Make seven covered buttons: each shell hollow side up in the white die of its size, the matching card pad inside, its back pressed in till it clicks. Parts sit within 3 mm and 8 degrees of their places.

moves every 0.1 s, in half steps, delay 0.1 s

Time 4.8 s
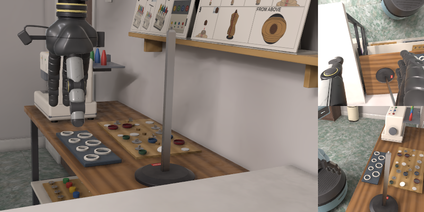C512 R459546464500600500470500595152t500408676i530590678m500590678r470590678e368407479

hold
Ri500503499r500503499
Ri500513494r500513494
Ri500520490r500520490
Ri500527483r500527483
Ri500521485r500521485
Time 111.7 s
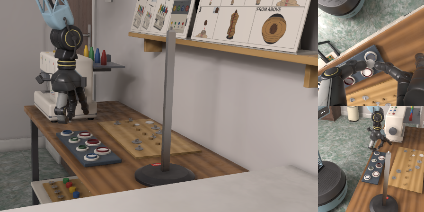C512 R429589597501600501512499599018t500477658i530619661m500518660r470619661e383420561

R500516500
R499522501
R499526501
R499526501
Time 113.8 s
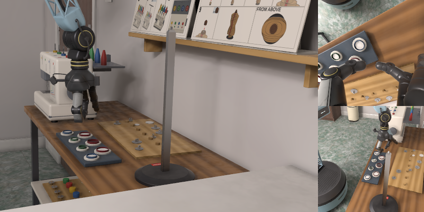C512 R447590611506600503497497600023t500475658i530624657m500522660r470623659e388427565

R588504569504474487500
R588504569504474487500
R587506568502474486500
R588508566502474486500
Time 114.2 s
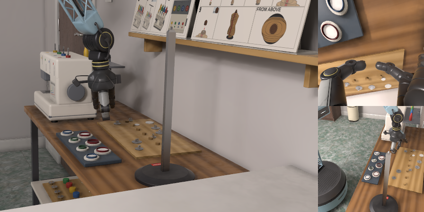C512 R464590624512599506479497598023t500475658i530625657m500522660r470623659e394439569

R585506567504478487500
R581504560502482489500
R568504550501486490500
R552504541501490493500
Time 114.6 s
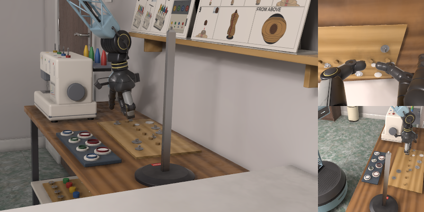C512 R482591639519598509464498593023t500475658i530625657m500522660r470623659e399452573

R535502529
R522500517501498496500
R509500508
R501500501501500499500
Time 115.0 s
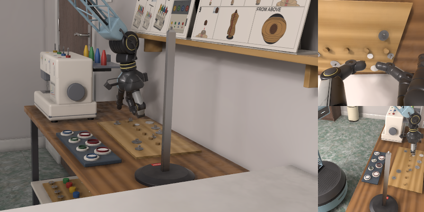C512 R486592642520598509463499593023t500475658i530625657m500522660r470623659e400457575

hold
hold
hold
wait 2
R501504499
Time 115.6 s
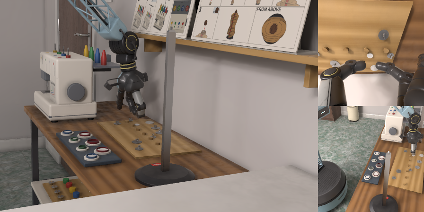C512 R486592642520597510463498593023t500475658i530625657m500522660r470623659e400457575

R501510499499500501500
R501520499499500504500
R501526501497500506500
R501530499496500507500
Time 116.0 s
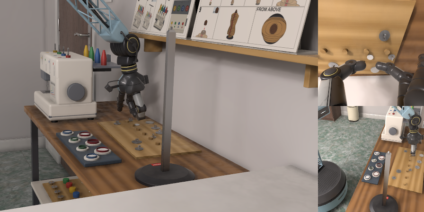C512 R486596642517598508463499593023t500475658i530625657m500522660r470623659e402461575

R500528500497500506500
R499522499499500504500
R500512500
R500506500
